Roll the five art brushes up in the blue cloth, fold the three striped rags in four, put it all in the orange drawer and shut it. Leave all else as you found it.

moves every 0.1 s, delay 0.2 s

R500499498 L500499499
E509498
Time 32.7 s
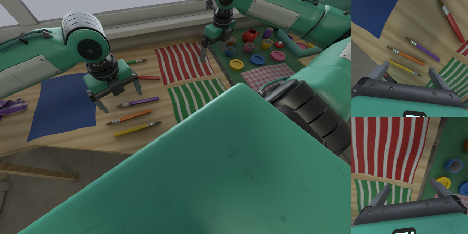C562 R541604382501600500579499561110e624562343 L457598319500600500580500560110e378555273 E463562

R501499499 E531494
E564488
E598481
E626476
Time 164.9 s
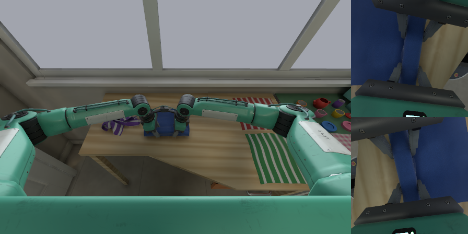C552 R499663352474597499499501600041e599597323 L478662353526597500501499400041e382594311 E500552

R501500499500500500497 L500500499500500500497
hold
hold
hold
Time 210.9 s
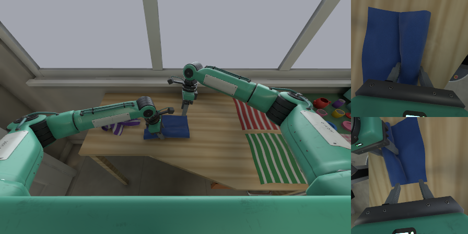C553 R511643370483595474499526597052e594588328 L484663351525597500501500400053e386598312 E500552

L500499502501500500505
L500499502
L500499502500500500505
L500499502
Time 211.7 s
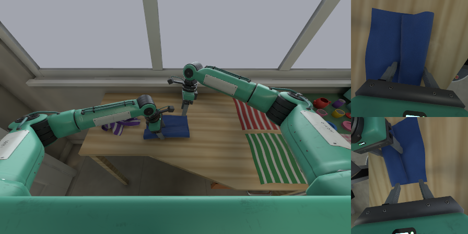C552 R511643370483595474499526597052e594588328 L484662353526597500501500400073e387598312 E500552

L500499501500500500505
hold
hold
hold
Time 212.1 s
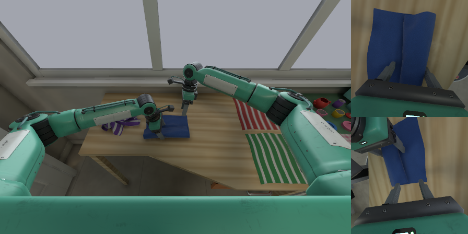C553 R511643370483595474499526597052e594588328 L484662354526597500501500400078e387598312 E500552

hold
hold
L500495500
L500491500
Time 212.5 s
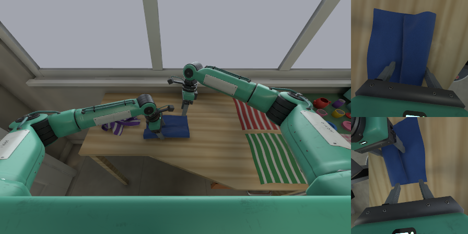C553 R511643370483595474499526597052e594588328 L484662354526597500501500400078e387598312 E500552

L499486499
L498484498e497490503
L498482499
L498482500501500500503
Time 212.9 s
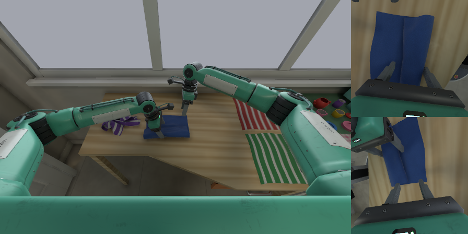C553 R511643370483595474499526597052e594588328 L483658354526597500501500400078e386596313 E500552

L498482499
L497484499
L497487499
R500499499500500500497 L497491499500500501496
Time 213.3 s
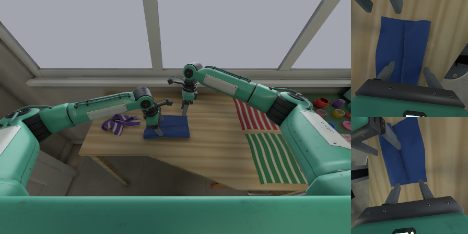C552 R511643370483595474499526597052e594588328 L482650354526597501501501400081e385592314 E500552

R500499499500501500500 L497495499499499501500
R501499499500502500500 L497497500499498501496
R501500499500504499500 L496498502499496501500
R500500500500505498497 L496498502499495501497
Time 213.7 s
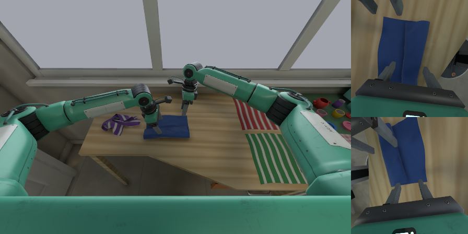C553 R511643370483595474500526597049e594589328 L481648354525597500503500400073e384591314 E500552

R500499500500507497500e498496502 L496498503498493502500
R500499500500509497500 L495498504498491502496
R501499501500511497500 L495499505497489503500
R501500501500512496497 L494499505497488503497
